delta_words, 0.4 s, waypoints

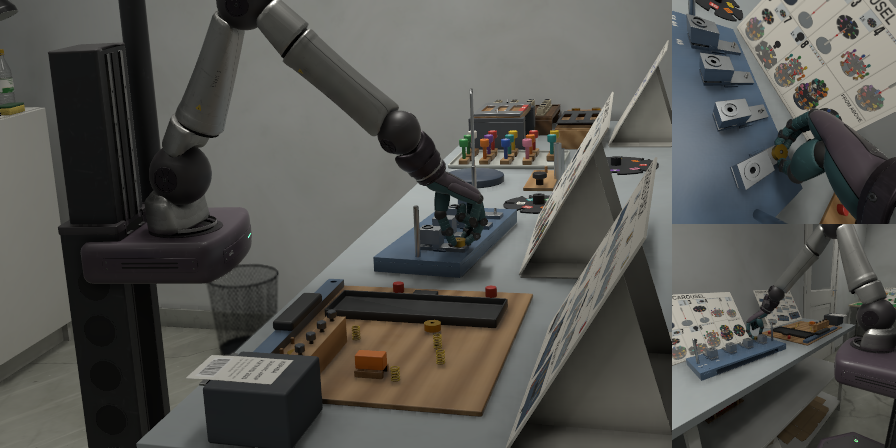R 194 514 1821, -2 100 -1, 97 2 25, 14, tips 7 32 123, 25 59 124, 8 62 125, -10 41 57, -22 42 51. Base. Camera 568, -2 25 97, 100 6 0

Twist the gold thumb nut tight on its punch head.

R left 1 up 1 cw 1 open 8t498495500i500505500m500504500r500499501l500500500 B500500500
